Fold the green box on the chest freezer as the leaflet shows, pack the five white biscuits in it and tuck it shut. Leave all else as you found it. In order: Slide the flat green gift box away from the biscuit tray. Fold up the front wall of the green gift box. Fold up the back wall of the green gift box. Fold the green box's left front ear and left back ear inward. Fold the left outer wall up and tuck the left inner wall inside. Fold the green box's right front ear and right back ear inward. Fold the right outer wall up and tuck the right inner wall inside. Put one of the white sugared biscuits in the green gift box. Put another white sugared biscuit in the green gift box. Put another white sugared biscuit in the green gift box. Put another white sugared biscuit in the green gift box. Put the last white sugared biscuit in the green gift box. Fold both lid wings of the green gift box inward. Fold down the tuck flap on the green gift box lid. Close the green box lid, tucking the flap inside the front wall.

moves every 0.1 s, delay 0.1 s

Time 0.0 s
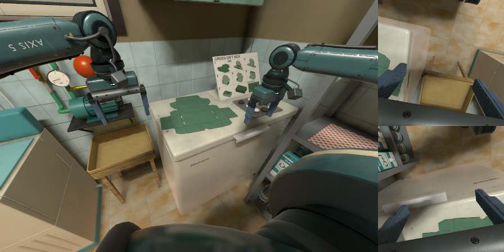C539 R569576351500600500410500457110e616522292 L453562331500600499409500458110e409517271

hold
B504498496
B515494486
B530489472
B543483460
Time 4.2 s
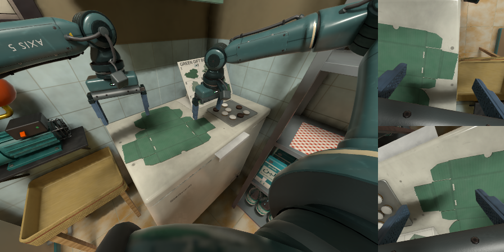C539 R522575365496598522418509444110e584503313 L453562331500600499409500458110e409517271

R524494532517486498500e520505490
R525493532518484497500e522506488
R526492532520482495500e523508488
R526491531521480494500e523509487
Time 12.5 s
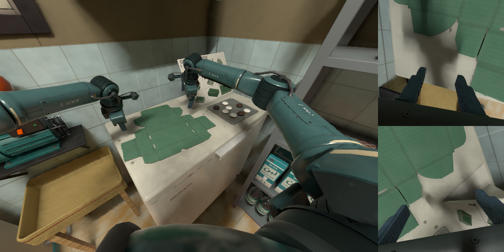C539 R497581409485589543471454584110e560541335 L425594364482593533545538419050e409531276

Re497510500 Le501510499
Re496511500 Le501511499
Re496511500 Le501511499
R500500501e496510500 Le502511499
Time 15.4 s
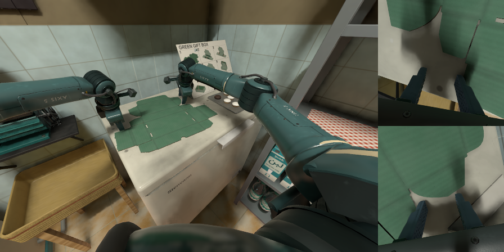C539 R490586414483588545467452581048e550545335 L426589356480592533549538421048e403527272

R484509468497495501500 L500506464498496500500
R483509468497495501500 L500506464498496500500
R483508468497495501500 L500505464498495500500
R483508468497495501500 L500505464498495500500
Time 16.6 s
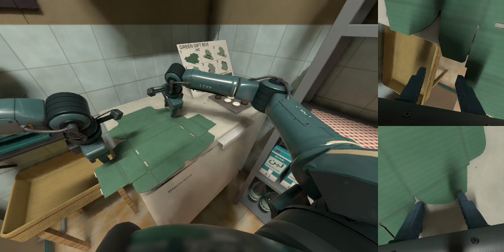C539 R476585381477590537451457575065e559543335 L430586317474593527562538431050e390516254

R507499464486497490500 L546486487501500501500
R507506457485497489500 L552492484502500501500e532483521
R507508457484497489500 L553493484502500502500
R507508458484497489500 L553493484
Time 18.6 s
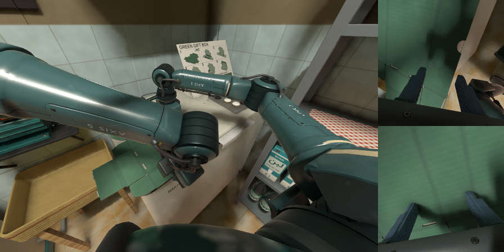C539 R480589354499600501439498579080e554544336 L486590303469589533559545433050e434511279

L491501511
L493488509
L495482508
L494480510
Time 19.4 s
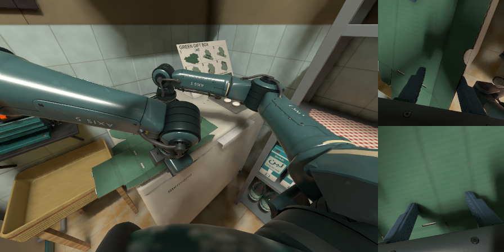C539 R480589354499600501440498580079e554544336 L481583309471590533558544431051e428507275

L489485515499499499500
L487491516498500498500
L486496518497500497500
L485501518497500497500
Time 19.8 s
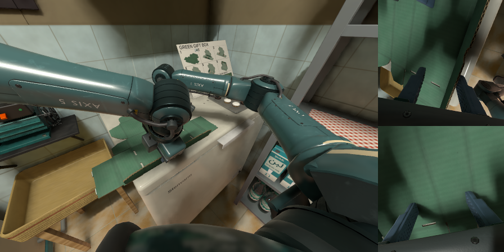C539 R480590354499600501440498580079e553544336 L477579313472591531559542431051e424507274

L485505518497499497500
L486510517496499497500
L487514516495499496500
L489517513495500496500
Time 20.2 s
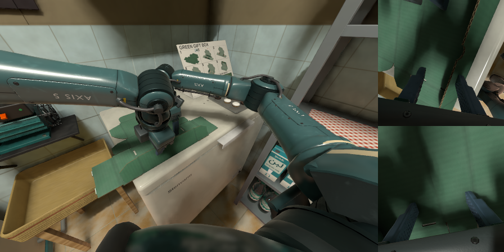C539 R480590354499600501440498580079e553544336 L471581320478594525561534429050e417512274

L491519510495500496500
L493521507496500497500
L494524506496499498500
R502515500 L495522505
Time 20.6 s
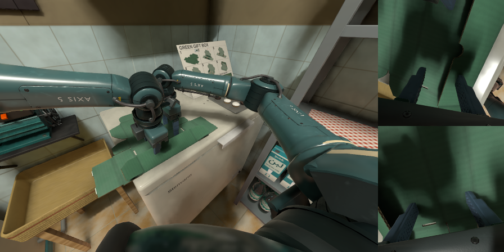C539 R480590354499600501440498580079e553544336 L469585323484597520563525426050e415516275

L498516502498500500479
L505500493495500497500
L511489486491500494500
L516489481491500493500
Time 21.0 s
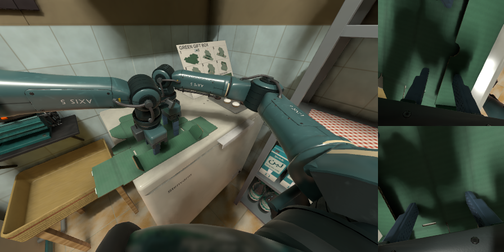C539 R480589354499600501440498580079e553544336 L470585321489599512564516425031e413518275

L519498478492500494488
L519507479493500495500
L516512482493500495500
L509518490
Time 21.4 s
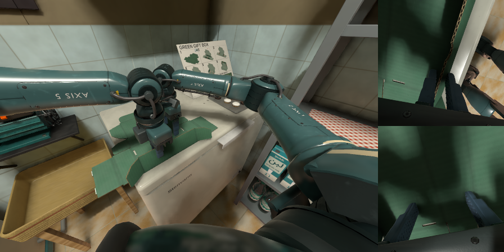C539 R480589354499600501440498580079e554544336 L477584313497600503565504424016e414520276

L503523498
L500517501
hold
hold
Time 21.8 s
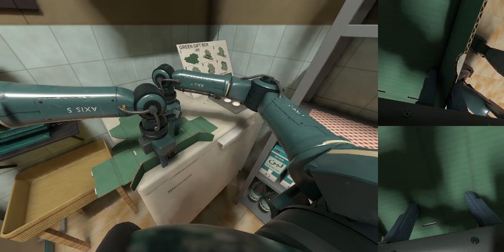C539 R480590354499600501440498580079e554544336 L479591310500600499565500424016e414524277

L500504501499500500484
hold
L500504501
hold
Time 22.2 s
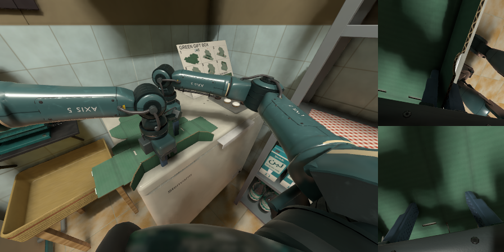C539 R480590354499600501439498579080e554544336 L479591311499600500565500424004e414524277

hold
hold
hold
hold
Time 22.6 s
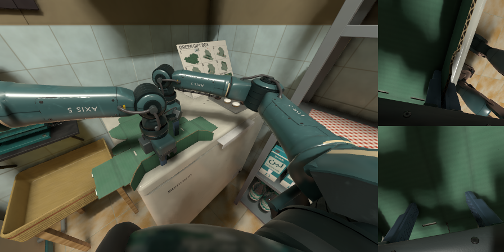C539 R480590354499600501439498579080e554544336 L479591311500600500564500423003e414524277

R503493503 L500502500
R505475505499501500506 L499500501499499499500
R505470507496505503500 L492499509499505499500
R507481507491510506500 L485499518500513500500
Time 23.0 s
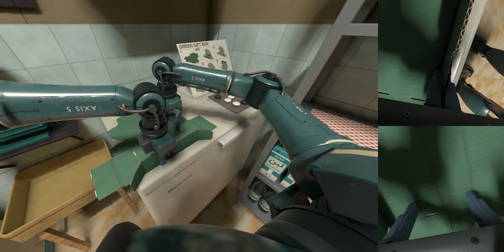C539 R482583354498600500440499580080e554542335 L479591311500600499564499423003e414523277

R509493511488513507500 L482500523500516500500
R510497512487513507500 L482500523501516500500
R510498512487513508500 L482500523501516500500
R510498513488513508500 L483501521500515500500
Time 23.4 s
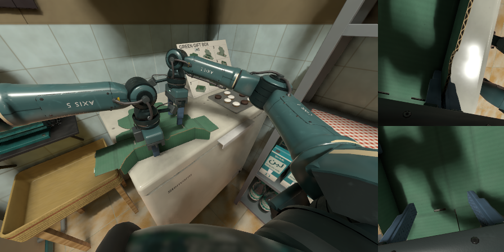C539 R485579358487598483454509589086e558542335 L472591320500600499545499411003e412526276

R511498514488514508500 L489501513500510500500
R511497514488513507500 L496501505
R511497514488513507500
R510497514487513508500
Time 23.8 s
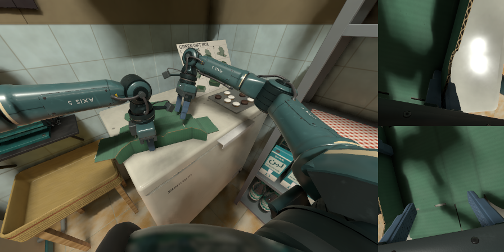C539 R491578365469590469473523593086e563546334 L468591325500600499534499406003e411528277

R511497515487513508500
R512496515488513507500
R511497515488513507500
R511497516488513508500 L500500500
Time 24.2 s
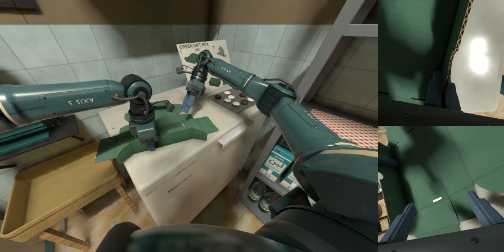C539 R495577371455580461485536592086e565548334 L468591325500600499534499406003e411528277

R511497517488513508500
R512496517487513507500
R512496517487513507500
R512496517488513507500 L500500500500500499500
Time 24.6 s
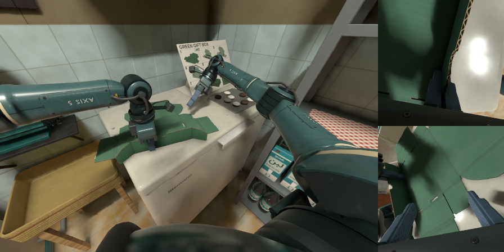C539 R501575379436564457499554584086e565550334 L468591325500600499534499406003e411528277

R511497516488513507500 L500495500502500495500
R507500514489512507500 L499491500503500490500
R492510504492508505500 L498488500504500488500
R475520493496504502500 L498489499503500489500e481502488
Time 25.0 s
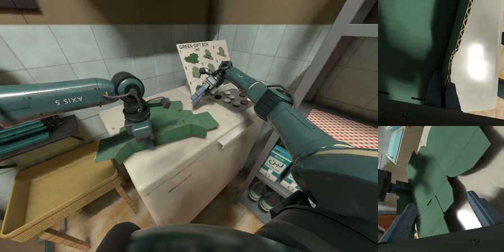C539 R503575384424551460506567574086e564553334 L467588325511599503534499406003e405529273

R467517485 L499493499502500492500e488500492
R466506483
R466500482
R468500482502500501490 L501502500500500501500
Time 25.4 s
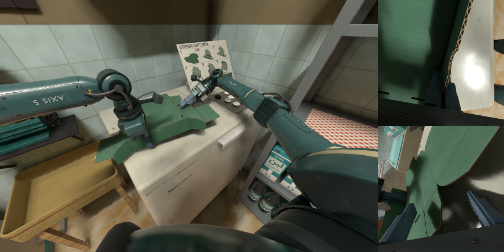C539 R488579377424551460506568573086e565558333 L467586325518598505534498406003e402529271

R484501486507497504500 L501507500498500505500
R501500491513495507480 L501512501497500509500
R510500494516494508500 L502514501496500511500
R510499494516493508500 L502514500496500511500
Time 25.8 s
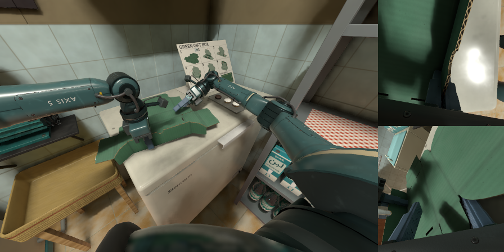C539 R486580373422551464497555583061e571561331 L468590325507600501534499406003e408528275

R507497494516493508500 L501509500497499507500
R505495494517493508484
R504495493517493508500
R503496492517492507475e515499494
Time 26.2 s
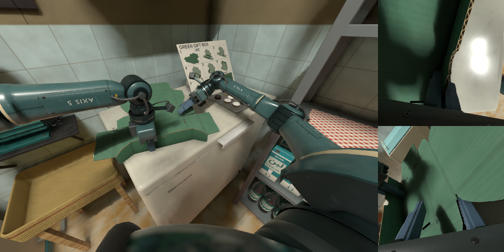C539 R488578371420551469486534593049e576562329 L468591325500600499533499406003e411527277

R503498491517492506500 L499505502
R503499490516492506478
R503504487515492506500 L499505503500497500500
R502508488513493505490
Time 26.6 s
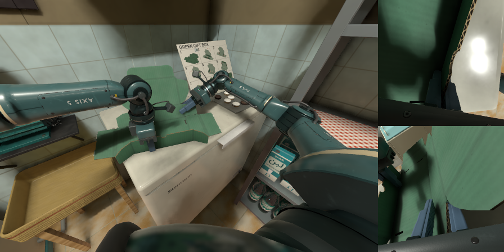C539 R490577368418550474473506596018e584562326 L468591324500600499532499405003e411528277

R498513493508495503492
R493518498
R493514500500499499497
R496507499
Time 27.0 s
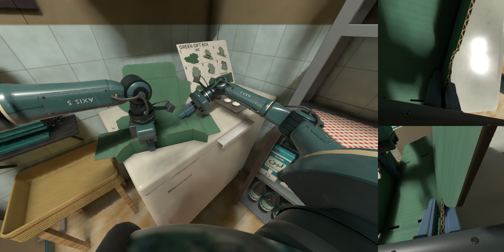C539 R489582366417550474469499595007e584565325 L468591325500600499533499406003e411527277

R498502499500500500500
hold
hold
hold
R500500500500500500505 L500500500500500500500
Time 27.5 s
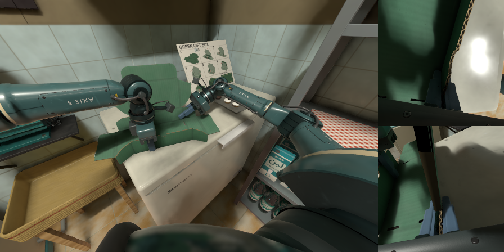C539 R489582367417550474469498595007e584565325 L468591325500600499533499406003e411527277

hold
hold
R499501500500500500496
hold
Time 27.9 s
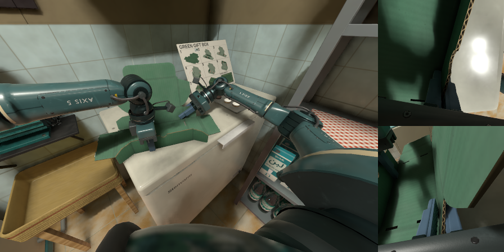C539 R489582367417550474470498595012e584565325 L468591324500600500532500405003e411527276

R500501500
hold
R500501500
R499502499500500500495
R499503499500500500495
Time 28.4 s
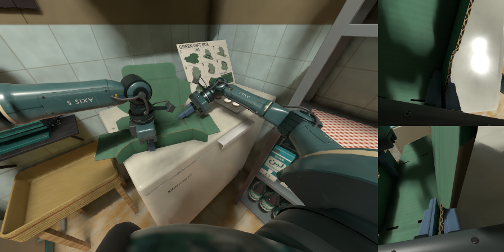C539 R489582366417550474469499595007e584565325 L468591325500600500532500405003e411527276

hold
hold
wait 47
R500501501
R500503501
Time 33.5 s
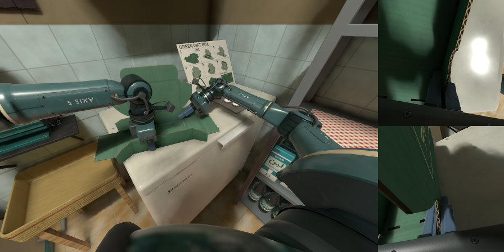C539 R489583366417550473469499595003e584565325 L468591325500600500533500406003e411527277

R500503501
hold
hold
L500500500500500500531
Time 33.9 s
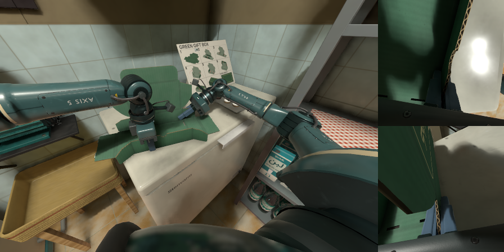C539 R489583366417550473469499595003e584565325 L468591325500600500533500406003e411527277

hold
hold
R499501499
hold
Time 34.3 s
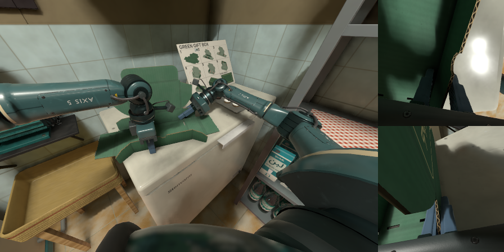C539 R489583367417550474470499595003e584565324 L468591325500600500533500405033e411527277

hold
L500495500
L500476500
L499460499500500499540
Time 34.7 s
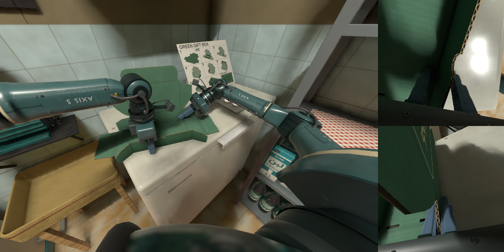C539 R489584366417550474470499595003e584565324 L468589324500600500533500406034e411527276

L496457497501499497540
L491466496502497495540
L484480495504495491540
L478492495505494487540
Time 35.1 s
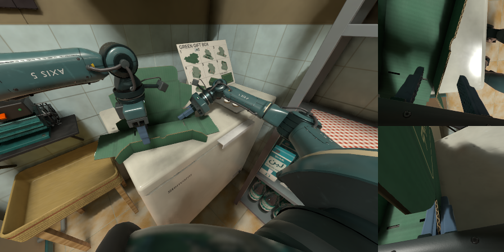C539 R489584366417550474469499595003e584565324 L464572323507600503536500407066e405520271

L474497495506494485540
L474497495506493485535
L475497495506493486500
L478498495505494487500
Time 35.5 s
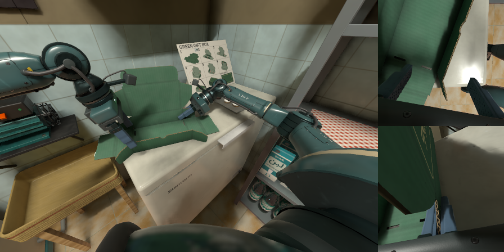C539 R489584366417550474469499595003e584565324 L455571321526596512545500410097e392525261

L487499497503497492500
hold
hold
hold
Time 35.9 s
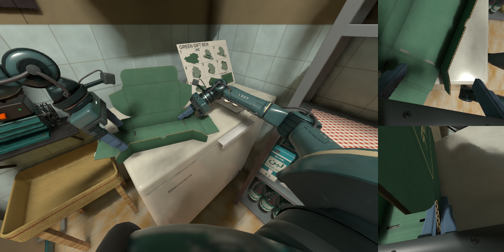C539 R489584366417550474469499595003e584565324 L450571320534592517548499412110e384529253

R500503500
R500506500
R500508500
R500508500
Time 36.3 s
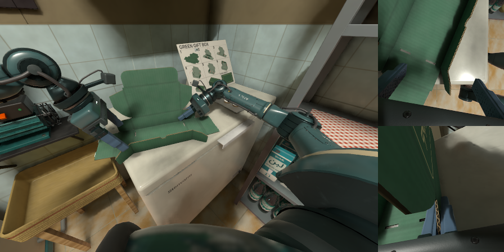C539 R489585366417550474469499595003e584566324 L450571320534592517548499412110e384529253

hold
hold
hold
L489503498504496494500
L479506496507493489500
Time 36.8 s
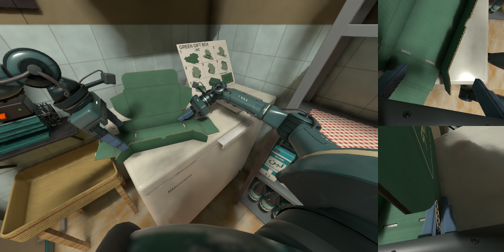C539 R489586366417550474469499595003e584566324 L450571320535592518548499412110e382530251

L473508495509491486500
L477511497509492486500e478521459
L487522499510493486500e484523465
L496531503509494486500
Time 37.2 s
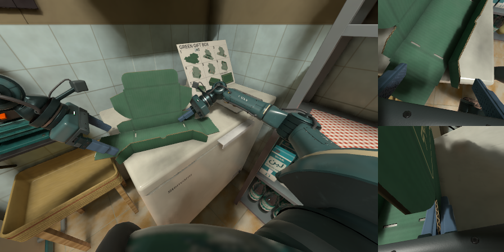C539 R489586366417550474469499595003e584566324 L441574319547582532557499418110e375537239

L498526514507496490500
L493515526504498495500
L489506534
L488502535500501500500
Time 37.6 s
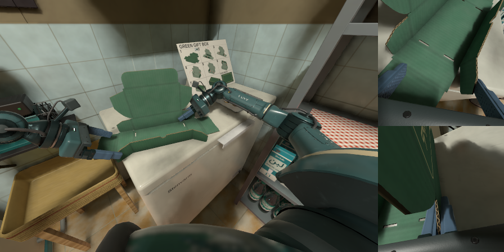C539 R489586366417550474469499595003e584566324 L439583324556571543562498422110e373546234

L493500528500505500500
R500502499500499500490 L500500518500511500500
L506499509500515500500
L509500504500516500460
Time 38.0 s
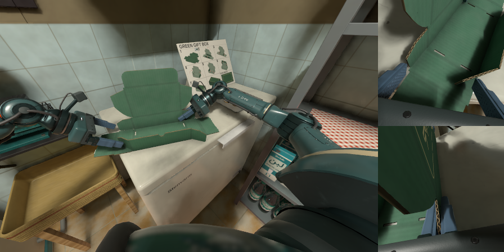C539 R489586366417550474470499595003e584566324 L436584336560571538555498417110e377548244

L508500499501511500460
L506500495501504500460
L505500492500500500460
L506500493
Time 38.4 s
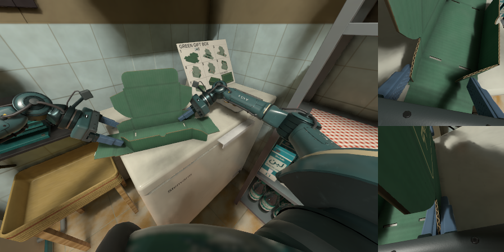C539 R489586366417550473469499595003e584566324 L439584335565570529542499409082e379550248

L511500498
L517500503
L521501506
R499502500501501500500 L521501507500501500529
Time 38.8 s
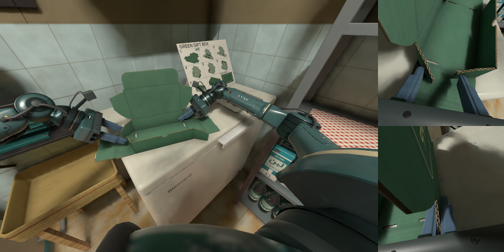C539 R489586366418550473469499595003e584566324 L444584335565570529542498409056e380549250

L521500507500501499500
L522500506501502498500e507498510
L522501506501502498500e508500511
R498502500 L522500506501503498521e509501512
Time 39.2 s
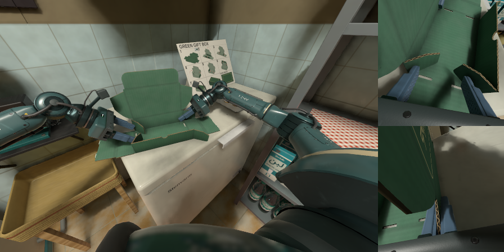C539 R489586366417550474469499595003e584566324 L453584337566569528540498409079e384550255

L514500504
hold
hold
L501499501501500499490
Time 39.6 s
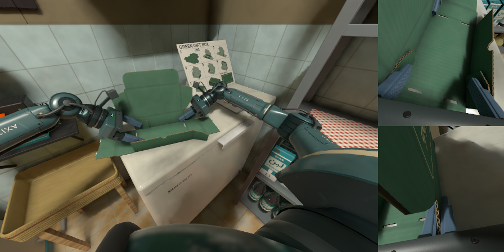C539 R489586367417550475470499595003e584566324 L457584338568569527539498408095e385550257

L495496499501500499490
L488492496500500500490
L483489494500500500490
L484488493499500500490
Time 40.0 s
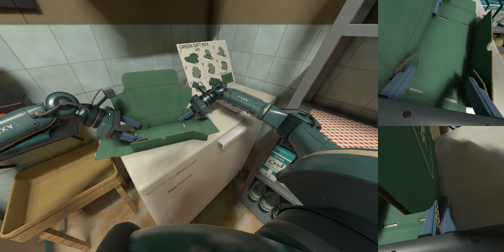C539 R489586366417550474470499595003e584566324 L454582337568568528539498408078e383549254

L487487489496496499475
L490486486492492498500
L492486482489489497500
L495486480488488496500
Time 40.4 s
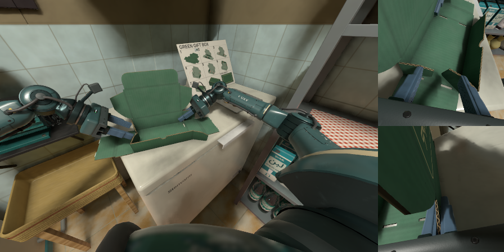C539 R489586366417550474469498595003e584566324 L449576332567569527546491412050e379545249

L499489478489487496500
L504495476489487496500
L512506474490486496500
L517516475491486496500
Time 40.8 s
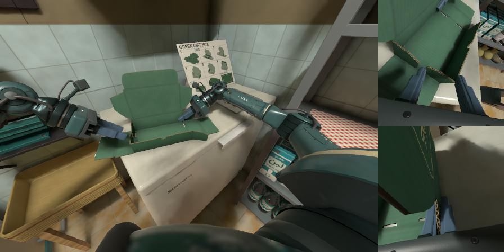C539 R489586366417550474469498595003e584566324 L449573324566570529559476423050e376543243

L514526488492486495500
L506528504493488495500
L498520517494491496500
L491507519495492498460
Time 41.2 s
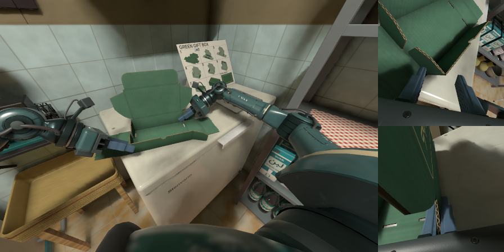C539 R489586366417550474469498595003e584566324 L454582318564569533571464439050e375544240

L481497500495491498460e496494489
L471492480494489497460e487492466
L464491479494487496461e487494461
L463492490493486495500
